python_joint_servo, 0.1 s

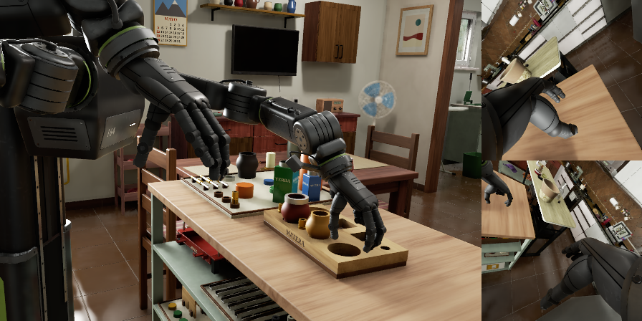R joints 68 113 -52 132 87 -66 37, 361 -421 318, 0 0 -100, 98 -18 0, 81, tips 13 -10 103, 18 89 104, 3 90 105, -11 90 102, -24 88 86. L joints 80 -5 -90 57 62 -53 33, 603 -155 138, 0 0 -100, -81 59 0, 53, tips 13 -7 104, 20 -72 105, 5 -72 105, -8 -34 56, -18 -33 50. Torso joints 797. Base. Camera 479 -873 426, -11 97 -21, 99 12 4
right.servo_j([1.181, 1.974, -0.900, 2.303, 1.523, -1.160, 0.640])
right.gripper.move(0.081)
right.move_thumb(0.013, -0.010, 0.103)
right.move_index(0.018, 0.089, 0.104)
right.move_middle(0.003, 0.090, 0.105)
right.move_ring(-0.011, 0.090, 0.102)
right.move_little(-0.024, 0.088, 0.086)
left.servo_j([1.395, -0.080, -1.567, 0.994, 1.080, -0.922, 0.574])
left.gripper.move(0.053)
left.move_thumb(0.013, -0.007, 0.104)
left.move_index(0.020, -0.072, 0.105)
left.move_middle(0.005, -0.072, 0.105)
left.move_ring(-0.008, -0.034, 0.056)
left.move_little(-0.018, -0.033, 0.050)
torso.move(0.797)
base.move(0.000, 0.000, 0.000)

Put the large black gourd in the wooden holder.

right.servo_j([1.181, 1.973, -0.899, 2.305, 1.522, -1.161, 0.642])
left.servo_j([1.418, -0.053, -1.555, 1.043, 1.088, -0.951, 0.586])
left.gripper.move(0.062)
left.move_thumb(0.013, 0.000, 0.104)
left.move_index(0.020, -0.079, 0.105)
left.move_middle(0.005, -0.079, 0.105)
left.move_ring(-0.008, -0.034, 0.055)
